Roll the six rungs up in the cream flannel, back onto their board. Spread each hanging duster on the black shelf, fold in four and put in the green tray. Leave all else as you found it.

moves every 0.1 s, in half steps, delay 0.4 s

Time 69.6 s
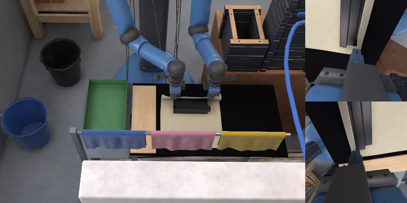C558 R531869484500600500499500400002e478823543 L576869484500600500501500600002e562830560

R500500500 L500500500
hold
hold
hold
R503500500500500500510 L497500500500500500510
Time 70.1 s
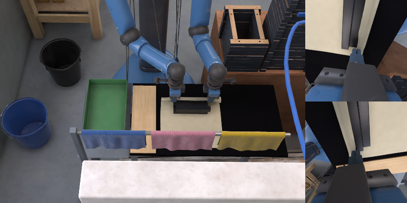C558 R531871483500600500499500400002e478822542 L576871482500600500501500600002e563830559

R504500499500500500521 L494500497500500500521
R504498493 L496498493
R502498490500500500527 L499498490500500500531
R499500484 L499500484
R499502482500500500511 L499502482500500500514
R501502480 L499502482
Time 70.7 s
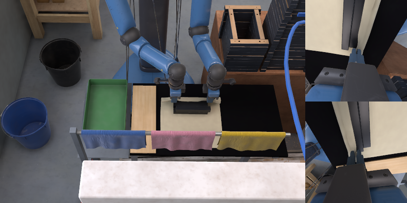C558 R532871482500600500499500400015e479822541 L575871482500600500501500600011e563830559

R500502483 L500500483
R500500486 L500502486
R499502487 L499502487
R499502484 L499502484
R499500482 L499500482
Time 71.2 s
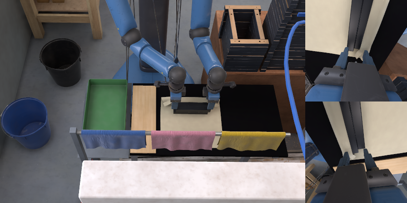C558 R532872477500600500499500400046e480820538 L575872477500600501501499600046e563829555

R499500479 L499500479
R501500477 L501500477
R499500479 L501500477
R499500479 L501500480
R499500484 L499500484
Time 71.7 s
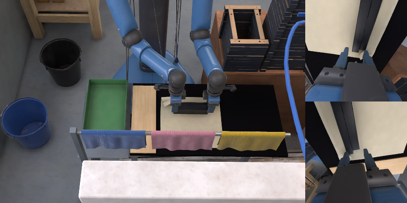C558 R532872474500600500499500400046e481819535 L575872473500600501501499600046e564828551

R500500489 L499498490
L499498496
hold
L500500500
hold
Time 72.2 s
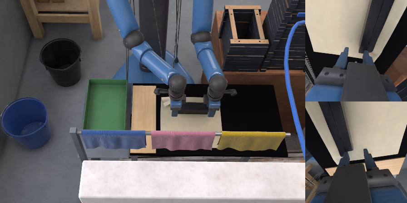C558 R532872468500600500499500400046e483816531 L575872467500600501501499600046e564827545

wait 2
R503494503500500500505 L498496504500500500505
R507490507500500500510 L494492508500500500510
R511490512 L491490511
R512492516500500500514 L490490515500500500514
R512494519 L488494519
R511498523500500500504 L488498522500500500504
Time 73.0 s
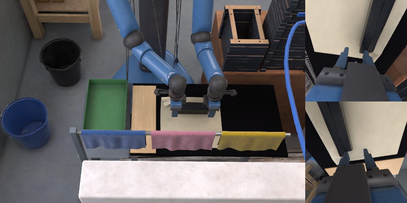C558 R532872467500600500499500400046e483816531 L575872467500600500501500600046e564827545

R511500526 L489500524
R509500524 L489502524
R507502519 L493502515
R504504510 L497504508
R501508501 L499508501
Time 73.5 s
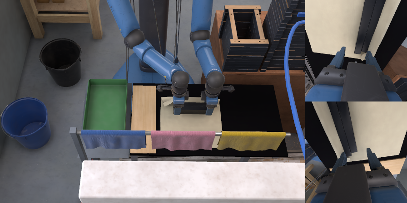C558 R535870472500600500499500400064e484817533 L572870472500600500501500600064e563828549

R500512500500500500503 L499514501
R500512500 L499512501
R499510501 L500508500
R500504500 L500504500
hold
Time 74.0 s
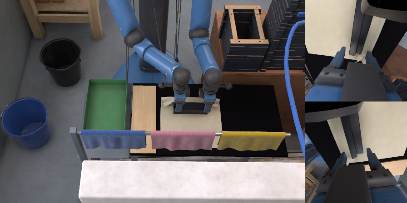C558 R536872476500600500499500400064e484818536 L571871475500600500501500600064e563829553

hold
hold
hold
hold
L500502500
hold
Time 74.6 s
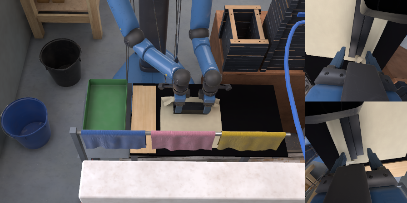C558 R536873476500600500499500400067e483818536 L570873475500600501501499600064e562829553

hold
L501502499
R500502497 L502502496
R499502493 L500502492
R500502489 L500502489
R500502486 L499502487
R499502484 L499502484
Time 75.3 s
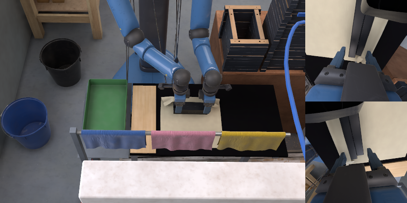C558 R537873476500600500499500400067e483818536 L571874475500600501501499600064e563829553

R498502483 L500502483
R499502482 L499504482
R499502482 L501502480
R499502482 L501502480
R499504482 L499504482
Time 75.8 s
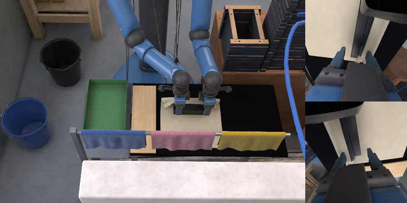C558 R536873473500600500499500400067e484817533 L570873472500600501501499600064e563828550

R500504483 L499504482
R499502484 L500504483
R499504487 L500504486
R500504489 L500504489
hold
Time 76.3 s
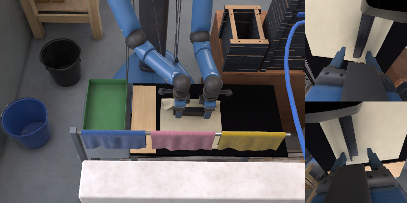C558 R536873468500600500499500400067e486815530 L570874468500600501501499600064e563827546

hold
hold
hold
hold
R499496499 L501496499
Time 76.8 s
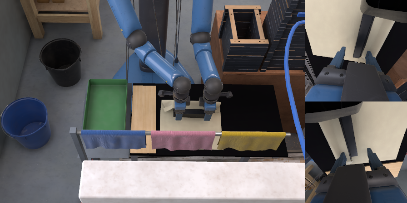C558 R536874466500600500499500400067e486813528 L570874465500600501501499600064e563827543

R497490500 L503490500
R497486500 L503486500
R494484503500500500494 L504484502499500501495
R486488508 L514488506
R476496512500500500488 L524496511500500500489
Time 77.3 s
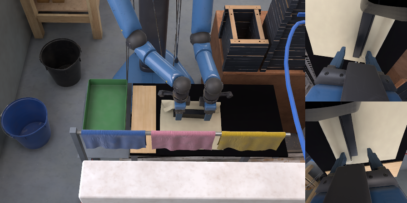C558 R536873466500600500499500400067e486813528 L570873465500600501501499600064e563827543

R463502519 L535502514
R451504524500500500494 L545502518499500499493
R446504527 L550504521
R448504527500500500494 L548504521500500500494
R457506521 L538504517
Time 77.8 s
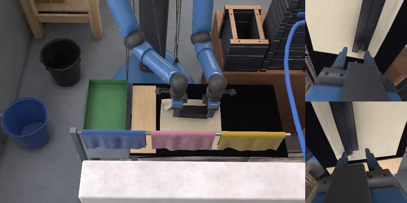C558 R532870468500600500499500400055e484815530 L575871467500600500501500600053e564827544

R470508515 L528508512
R484514509 L517514509
R493520507 L508520506
R497516503 L503516503
R499510501 L501510501
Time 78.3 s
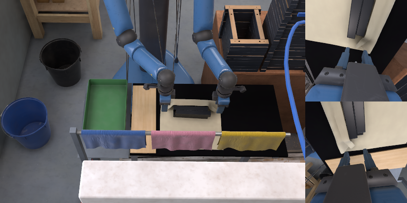C558 R519872474500600500499500400044e474822539 L586872472500600500501500600040e566828547

R499506501
hold
hold
hold
R503504500 L497504500
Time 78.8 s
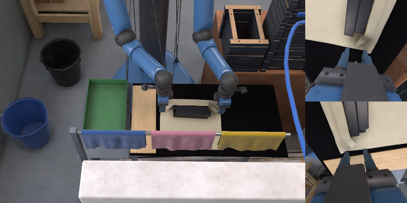C558 R517876475500600500499500400044e472824541 L588876473500600500501500600040e567828549

R503510500 L496510501
R506516500 L494516500
R507520502 L494520500
R508524503 L493522501
R507524502 L493522501
R506520503 L494518500
